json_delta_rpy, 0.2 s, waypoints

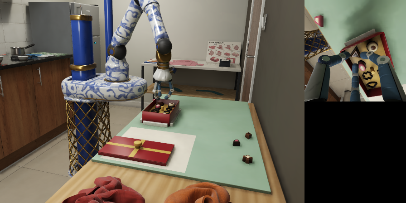R 379 -171 91, -5 13 -99, 56 -82 -13, 31, tips 0 -24 146, 20 12 147, -20 12 147. Base. Camera 670 -1344 424, -27 92 -29, 96 28 2

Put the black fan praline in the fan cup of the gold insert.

{"arm": {"position": {"x": 20.4, "y": 18.2, "z": 27.0}, "rotation": {"roll": -0.4, "pitch": -0.8, "yaw": 2.0}, "thumb": {"thumb_x": 0.0, "thumb_y": -0.3, "thumb_z": 0.0}, "index": {"index_x": 0.1, "index_y": 0.2, "index_z": 0.0}, "middle": {"middle_x": 0.3, "middle_y": 0.0, "middle_z": 0.0}}, "base": {"forward": 0.0, "left": 0.2, "turn_left": 0.0}}
